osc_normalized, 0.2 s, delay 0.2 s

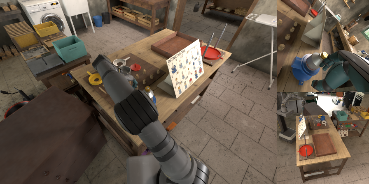R 498 156 232, 0 0 -100, 18 -98 0, 37, tips 13 15 104, 18 64 105, 4 64 105. Base. Head -6 49. Camera 17 152 740, 66 -7 -75, -10 -99 0

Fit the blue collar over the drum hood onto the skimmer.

[0.003, 0.001, -0.002, 0.000, 0.000, 0.000, 0.09, 0.000, 0.000, 0.000, 0.000, 0.000, 0.000, 0.000, 0.000, 0.000, -0.045, 0.289, -0.112, 0.000, 0.000]
